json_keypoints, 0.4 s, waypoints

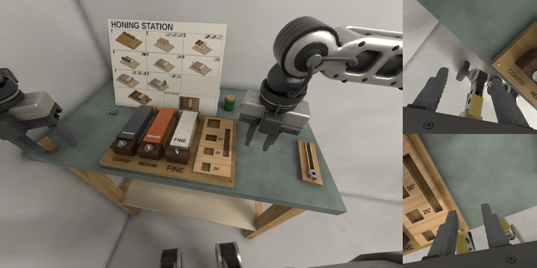R 327 -161 102, 0 1 -100, -44 -90 -1, 32. L 350 309 112, 0 0 -100, 26 -97 0, 58. Base. Head -5 48. Camera 118 -7 383, 66 -6 -75, -9 -100 0
{"right": {"points": [326.8, -161.3, 222.3, 338.6, -137.4, 102.5, 315.7, -183.8, 102.2]}, "left": {"points": [350.0, 309.4, 231.9, 360.5, 271.5, 112.0, 340.5, 346.5, 111.7]}, "base": [0.0, 0.0, 0.000], "head": [-0.087, 0.843]}

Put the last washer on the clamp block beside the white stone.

{"right": {"points": [274.9, -314.8, 196.0, 286.0, -289.5, 76.1, 263.8, -339.6, 76.0]}, "left": {"points": [349.9, 309.1, 232.0, 360.4, 271.4, 112.1, 340.5, 346.5, 111.9]}}
